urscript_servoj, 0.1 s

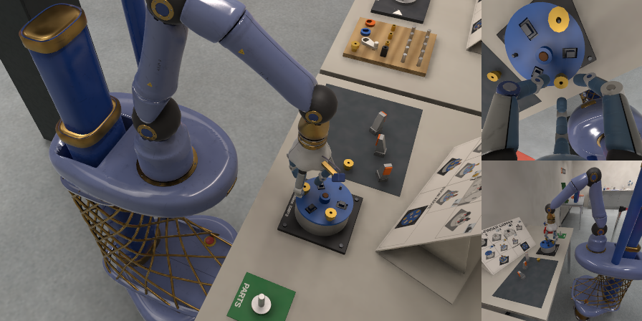R joints -7 9 -1 121 0 50 157, 420 41 965, 0 0 -100, -87 -49 0, 42, tips 0 -29 147, 25 14 147, -25 14 147. Torso joints 509. Base. Camera 550 -569 1817, -27 56 -78, 91 42 -2
servoj([-0.1171, 0.1603, -0.0087, 2.1040, 0.0079, 0.8750, 2.7337])
rq_move(180)
set_thumb([0.000, -0.029, 0.147])
set_index([0.025, 0.014, 0.147])
set_middle([-0.025, 0.014, 0.147])
set_torso([0.509])
set_base([0.000, 0.000, 0.0000])

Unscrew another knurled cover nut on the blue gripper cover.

servoj([-0.1240, 0.1619, -0.0100, 2.1043, -0.0039, 0.8742, 2.7588])
set_index([0.026, 0.014, 0.147])
